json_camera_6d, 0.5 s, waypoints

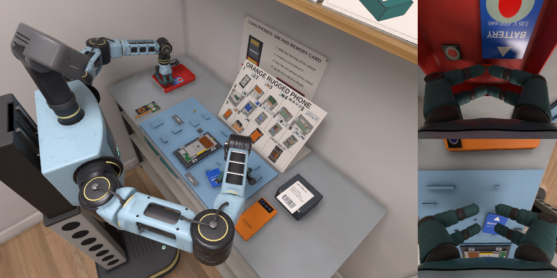R 90 159 935, -1 63 78, -79 47 -39, 21, tips 19 -19 109, 19 19 109, -19 19 109, -19 -19 109. L -246 -304 1389, -12 68 72, 59 63 -50, 5, tips 19 9 109, 19 -12 111, -19 -6 107, -19 6 107. Base. Camera 900, 1 -63 -78
{"right": {"position": [0.090, 0.159, 0.935], "rotation": [0.616, 0.617, -0.490, -0.787, 0.474, -0.394], "gripper": 0.021, "thumb": [0.019, -0.019, 0.109], "index": [0.019, 0.019, 0.109], "middle": [-0.019, 0.019, 0.109], "ring": [-0.019, -0.019, 0.109]}, "left": {"position": [-0.246, -0.304, 1.389], "rotation": [0.795, -0.371, 0.479, 0.594, 0.634, -0.495], "gripper": 0.005, "thumb": [0.019, 0.009, 0.109], "index": [0.019, -0.012, 0.111], "middle": [-0.019, -0.006, 0.107], "ring": [-0.019, 0.006, 0.107]}, "base": [0.000, 0.000, 0.000]}

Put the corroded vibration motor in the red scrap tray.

{"right": {"position": [0.090, 0.159, 0.935], "rotation": [0.616, 0.618, -0.489, -0.787, 0.475, -0.393], "gripper": 0.022, "thumb": [0.019, -0.019, 0.109], "index": [0.019, 0.019, 0.109], "middle": [-0.019, 0.019, 0.109], "ring": [-0.019, -0.019, 0.109]}, "left": {"position": [-0.247, -0.301, 1.393], "rotation": [0.796, -0.372, 0.477, 0.594, 0.634, -0.495], "gripper": 0.005, "thumb": [0.019, 0.010, 0.110], "index": [0.019, -0.013, 0.110], "middle": [-0.019, -0.007, 0.107], "ring": [-0.019, 0.008, 0.107]}, "base": [0.000, 0.000, 0.000]}
